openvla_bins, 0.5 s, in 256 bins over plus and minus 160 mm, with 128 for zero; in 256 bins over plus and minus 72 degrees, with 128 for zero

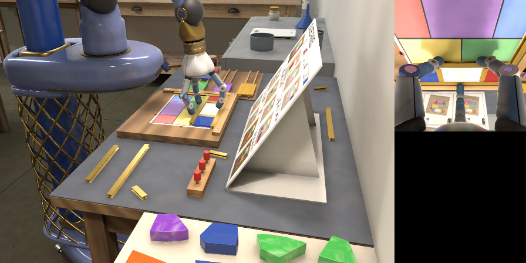R 16 -76 1044, 14 90 41, 70 -39 60, 72, tips 0 -44 147, 38 22 146, -39 22 146. Base. Camera 435, -2 -89 -45

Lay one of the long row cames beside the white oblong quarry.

134 129 126 128 128 128 129 128 128 128 128 128 128 128 128 128 128 128 128
